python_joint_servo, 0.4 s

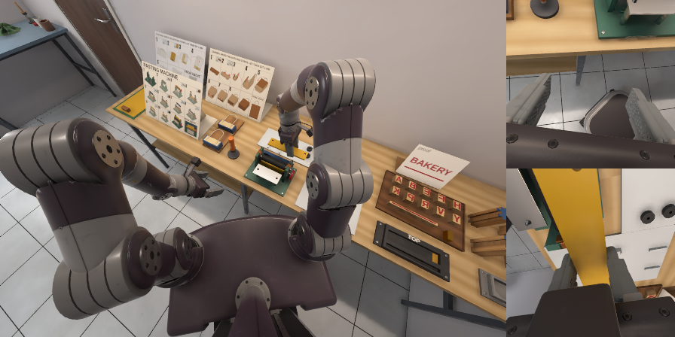R joints 0 24 12 104 -16 52 -40, 409 -239 173, -18 -22 -96, 79 -62 0, 39. L joints 10 -9 51 129 104 34 17, 326 110 130, 36 -50 -79, -80 -60 1, 94. Torso joints 700. Base. Camera 8 -10 752, 50 -7 -86, -15 -99 0
right.servo_j([0.000, 0.414, 0.202, 1.813, -0.287, 0.916, -0.705])
right.gripper.move(0.039)
left.servo_j([0.172, -0.158, 0.883, 2.245, 1.810, 0.602, 0.290])
left.gripper.move(0.094)
torso.move(0.700)
base.move(0.000, 0.000, 0.000)

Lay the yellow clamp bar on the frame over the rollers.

right.servo_j([-0.114, 0.453, 0.220, 1.790, -0.248, 0.901, -0.613])
right.gripper.move(0.029)
left.servo_j([0.173, -0.159, 0.882, 2.246, 1.809, 0.603, 0.289])
base.move(0.000, 0.000, 0.001)
